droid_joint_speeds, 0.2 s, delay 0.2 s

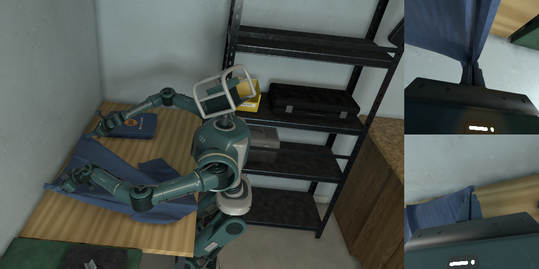R joints 94 30 -113 69 49 -38 -111, 737 -215 963, 80 -1 -60, -1 -100 0, 2. L joints 83 31 -92 68 41 -45 -120, 740 208 965, 81 1 -58, -1 100 0, 3. Torso joints 386. Base. Camera 140 1253 2025, -1 -83 -55, -99 -5 9

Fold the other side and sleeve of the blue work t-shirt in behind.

[-0.22, -0.09, 0.02, -0.23, -0.24, 0.15, 0.17, 1.00, -0.15, -0.13, -0.02, -0.28, -0.09, 0.20, 0.03, 0.97, 0.000, 0.000, 0.000, 0.00]
